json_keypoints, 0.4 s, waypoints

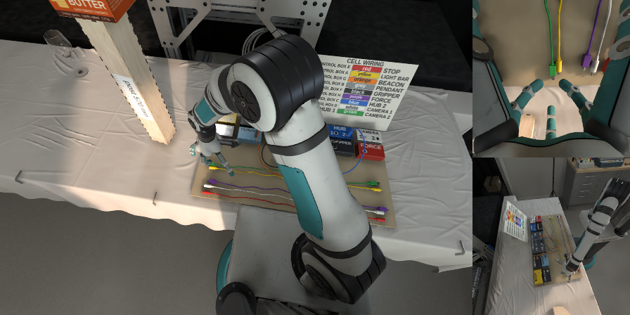R 400 364 92, 0 -3 -100, -58 82 -3, 132, tips 0 -118 127, 112 -36 129, 13 18 147, -48 66 147, -22 -7 147. Base. Camera 5 200 869, 46 8 -88, 17 -99 0
{"arm": {"points": [400.4, 368.0, 212.3, 444.2, 301.8, 94.4, 356.6, 426.1, 90.2], "thumb": [0.0, -118.4, 126.8], "index": [111.8, -36.0, 129.4], "middle": [12.9, 17.9, 146.9], "ring": [-48.0, 66.1, 146.8], "little": [-21.7, -6.8, 146.9]}, "base": [0.0, 0.0, 0.000]}

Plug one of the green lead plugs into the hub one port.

{"arm": {"points": [406.7, 330.9, 192.1, 447.3, 268.6, 70.4, 366.6, 399.9, 73.9], "thumb": [0.0, -118.3, 126.6], "index": [111.7, -36.0, 129.5], "middle": [12.7, 17.9, 146.9], "ring": [-50.0, 69.1, 146.9], "little": [-21.6, -6.7, 146.9]}, "base": [0.0, -0.1, 0.000]}
